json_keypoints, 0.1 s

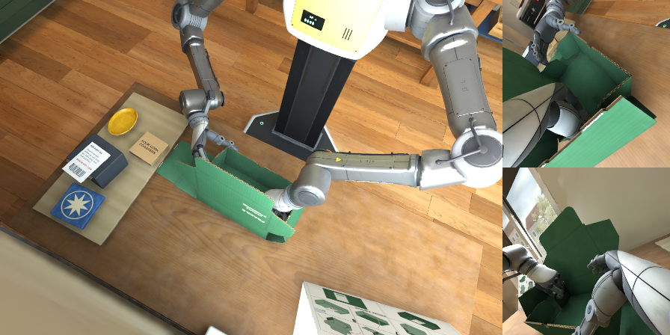R 519 -107 93, 13 95 -29, 97 -6 24, 104, tips 8 -18 128, 24 121 130, 6 119 132, -11 120 128. L 597 103 50, 25 28 -93, 5 95 30, 0, tips 19 -44 122, 19 -59 123, 7 -48 68, -11 -47 60. Base. Camera 952 109 989, -45 -14 -88, -44 89 9
{"right": {"points": [502.6, -220.1, 128.2, 458.7, -102.7, 78.1, 578.5, -110.3, 107.9], "thumb": [7.8, -18.3, 128.5], "index": [24.5, 120.5, 130.0], "middle": [6.3, 118.8, 131.6], "ring": [-10.9, 119.5, 127.8]}, "left": {"points": [566.7, 69.5, 161.4, 597.2, 112.2, 53.0, 596.1, 93.1, 47.0], "thumb": [18.6, -43.8, 121.7], "index": [19.4, -58.6, 122.9], "middle": [7.0, -48.2, 67.8], "ring": [-10.7, -46.9, 60.1]}, "base": [0.0, 0.0, 0.000]}

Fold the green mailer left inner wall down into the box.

{"right": {"points": [517.7, -221.6, 121.7, 473.8, -104.3, 71.1, 593.6, -111.9, 100.9], "thumb": [5.8, -16.3, 130.4], "index": [24.5, 113.5, 133.0], "middle": [6.3, 115.8, 132.6], "ring": [-10.9, 114.6, 130.8]}, "left": {"points": [567.8, 69.3, 156.5, 597.1, 113.6, 48.4, 596.0, 94.4, 42.2], "thumb": [21.7, -72.0, 106.2], "index": [25.4, -32.5, 104.8], "middle": [7.0, -48.3, 67.8], "ring": [-10.7, -47.0, 60.2]}, "base": [-0.1, 0.1, 0.000]}
